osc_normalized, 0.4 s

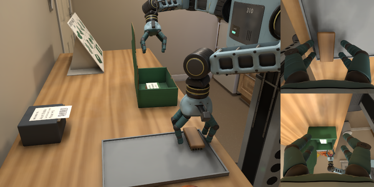R 413 -247 1019, 4 57 -82, -100 8 0, 78, tips 19 -47 131, 19 47 132, -19 47 132, -19 -47 131. L 416 308 912, 0 0 -100, 99 -10 0, 65, tips 19 41 131, 19 -40 131, -19 -40 131, -19 40 131. Base. Camera 649 832 1322, -13 -89 -44, -99 16 -2

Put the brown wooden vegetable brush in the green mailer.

[0.000, 0.000, 0.000, 0.000, 0.000, 0.000, -0.40, 0.000, 0.000, 0.000, 0.000, 0.000, 0.000, 0.000, 0.000, 0.000, 0.000, 0.000, 0.000, -0.001, 0.000, -0.003, 0.000, 0.000, 0.000, 0.09, 0.000, -0.074, 0.000, 0.000, 0.072, 0.000, 0.000, 0.073, 0.000, 0.000, -0.072, 0.000, 0.000, 0.000, 0.000]
